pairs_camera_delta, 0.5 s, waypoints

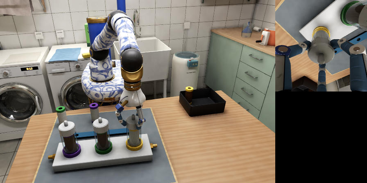R -15 117 807, 2 88 47, -53 -39 76, 50, tips 0 -34 145, 31 14 145, -26 19 145. Base. Camera 1507, -2 -88 -47

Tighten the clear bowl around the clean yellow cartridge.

position x=+0 y=-1 z=+0 rotation rx=-0.1 ry=-1.5 rz=-0.8 grip=+2 thumb thumb_x=+0 thumb_y=-1 thumb_z=+0 index index_x=+2 index_y=+0 index_z=+0 middle middle_x=-1 middle_y=+0 middle_z=+0 | base forward=+0 left=+0 turn_left=+0.0
